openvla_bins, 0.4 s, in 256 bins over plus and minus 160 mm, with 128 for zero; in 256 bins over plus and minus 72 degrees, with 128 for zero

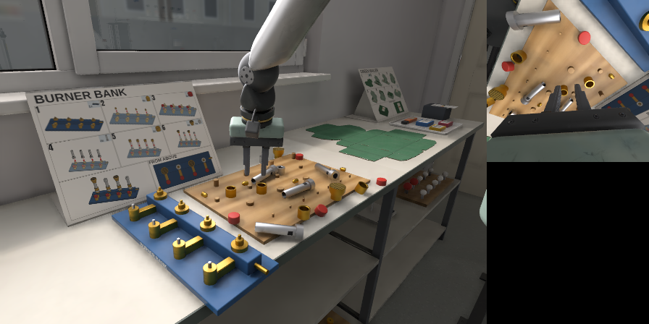R 28 16 673, 0 84 54, -100 -3 4, 26. Base. Camera 358, 1 -93 -36

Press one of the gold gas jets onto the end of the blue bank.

186 112 187 121 175 148 61 128 128 128
